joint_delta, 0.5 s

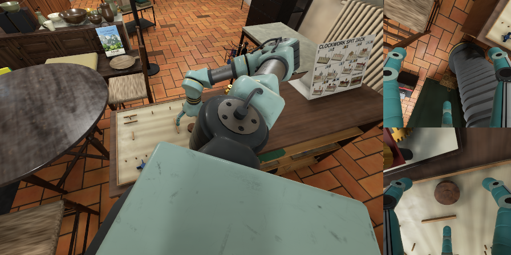R joints 101 110 -130 121 -133 79 91, 195 -526 58, 0 0 -100, 12 99 0, 130, tips 0 -73 147, 63 37 147, -64 37 147. L joints 112 20 -93 91 -107 115 -57, 487 56 375, 0 0 -100, 0 -100 0, 142, tips 0 82 147, 71 -41 147, -71 -41 147. Torso joints 388. Base. Head -71 53. Camera 48 -73 654, 19 -57 -80, -95 -33 0

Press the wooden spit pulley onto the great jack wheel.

R448478517493518453531465t500513500i481489499m518489499 B500500500
